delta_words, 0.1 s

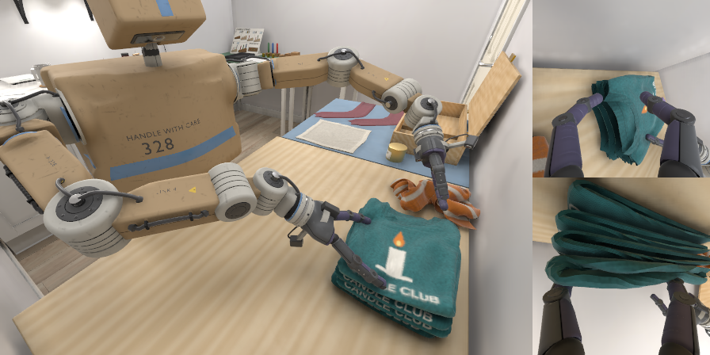R 198 385 315, 87 47 -15, 17 0 99, 126, tips 0 -75 146, 0 74 147. L 381 348 412, -8 51 -86, -53 -75 -40, 55, tips 0 36 146, 0 -36 146. Base. Camera 468, -1 57 82, 100 1 0

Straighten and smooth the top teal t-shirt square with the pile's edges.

R up 5 tipaway 0i500499500 L left 3 up 10 away 1 cw 2 tipright 2 open 1t500500500i500500500 B500500500
